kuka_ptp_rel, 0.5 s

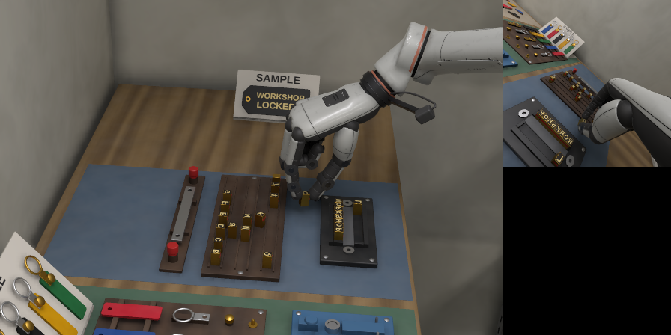R joints 40 5 108 32 74 -117, 557 -181 49, 15 11 -98, 82 54 18, 0, tips 21 50 176, 23 80 178, 9 61 97, -13 57 86, -29 56 78. Torso joints 285. Base. Camera 170 947 799, 34 -79 -51, -91 -41 3

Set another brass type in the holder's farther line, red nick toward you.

PTP_REL {A1 5.94, A2 -14.74, A3 12.08, A4 -0.54, A5 -3.92, A6 8.37}
SET_middle({middle_x 0.1, middle_y 0.3, middle_z -4.6})
SET_ring({ring_x 0.1, ring_y 1.0, ring_z -4.4})
SET_little({little_x -1.0, little_y 1.5, little_z -3.6})
